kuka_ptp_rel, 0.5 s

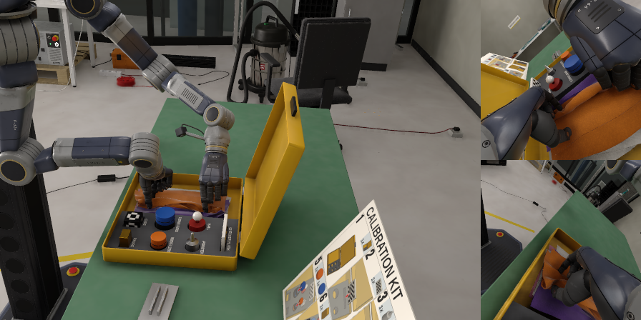R joints 44 -3 -47 98 32 -95 -86, 327 -84 26, 0 -5 -100, -4 100 -5, 15, tips 15 25 124, 16 67 125, 6 44 73, -10 41 65, -21 39 59. L joints 10 43 -67 58 76 -54 -60, 479 -77 28, 1 -9 -100, -4 100 -9, 23, tips 15 -21 124, 15 -75 125, 6 -43 74, -10 -41 66, -21 -39 59. Torso joints 664. Base. Camera 629 -1108 771, -6 86 -50, 99 10 6

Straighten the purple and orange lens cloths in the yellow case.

R: PTP_REL {A1 0.47, A2 -0.46, A3 0.67, A4 0.05, A5 0.15, A6 -0.10, A7 -1.29}
R: GRIP(32.9)
R: SET_thumb({thumb_x -0.3, thumb_y -6.1, thumb_z 0.6})
R: SET_index({index_x 0.3, index_y 12.3, index_z -0.1})
L: PTP_REL {A1 -0.92, A2 0.62, A3 0.00, A4 -0.58, A5 -0.16, A6 -0.33, A7 0.94}
L: GRIP(41.6)
L: SET_thumb({thumb_x 0.8, thumb_y 11.2, thumb_z -0.4})
L: SET_index({index_x 1.5, index_y -8.6, index_z -0.8})
